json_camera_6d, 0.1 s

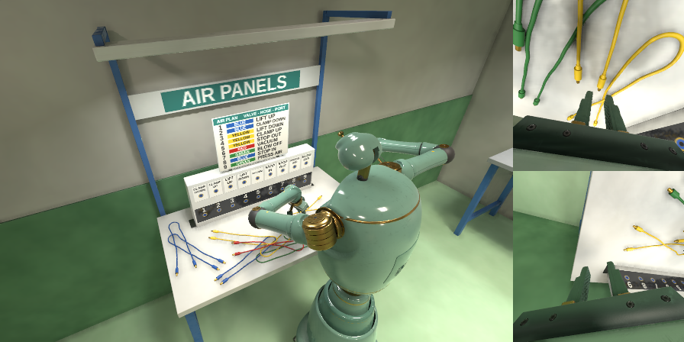R 608 -9 1546, -32 64 70, -56 47 -68, 31. L 260 234 1474, 36 58 73, -69 -36 62, 22. Base. Camera 1079, -4 -83 -55
{"right": {"position": [0.608, -0.009, 1.546], "rotation": [0.763, 0.611, -0.211, -0.562, 0.467, -0.683], "gripper": 0.031}, "left": {"position": [0.260, 0.234, 1.474], "rotation": [-0.628, 0.729, -0.274, -0.693, -0.362, 0.624], "gripper": 0.022}, "base": [0.000, 0.000, 0.000]}

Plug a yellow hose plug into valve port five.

{"right": {"position": [0.609, -0.009, 1.546], "rotation": [0.763, 0.611, -0.211, -0.562, 0.467, -0.683], "gripper": 0.031}, "left": {"position": [0.261, 0.249, 1.484], "rotation": [-0.627, 0.730, -0.273, -0.694, -0.363, 0.622], "gripper": 0.022}, "base": [0.000, 0.000, 0.000]}
